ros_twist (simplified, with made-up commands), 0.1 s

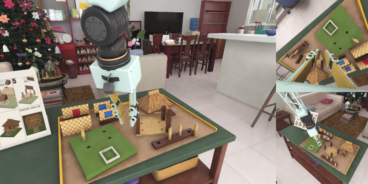R 344 -653 122, -9 -30 -95, 94 -34 1, 29. Base. Camera 302 -157 435, 0 -92 -39, -100 0 -1

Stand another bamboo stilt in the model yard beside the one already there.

twist: {linear: {x: -0.240, y: -0.004, z: -0.001}, angular: {x: 0.02, y: 0.01, z: -0.30}}
gripper: {position: 0.029}
cmd_vel: {linear: {x: 0.000, y: 0.000}, angular: {z: 0.00}}
